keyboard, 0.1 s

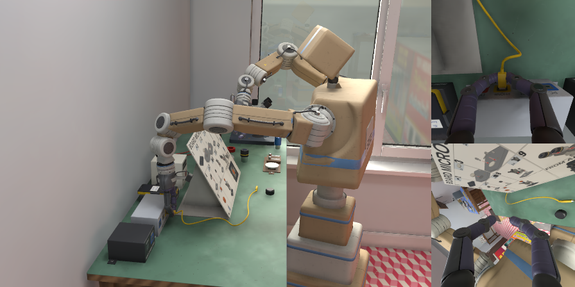R 91 547 1702, -15 62 -77, 53 71 47, 24, tips 0 -21 146, 0 19 147. L -137 746 1443, 12 99 -1, -14 0 -99, 8, tips 0 11 145, 0 -14 146. Base. Camera 785, 0 33 95, 100 -1 0

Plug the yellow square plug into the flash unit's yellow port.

L> a2 r1 x8
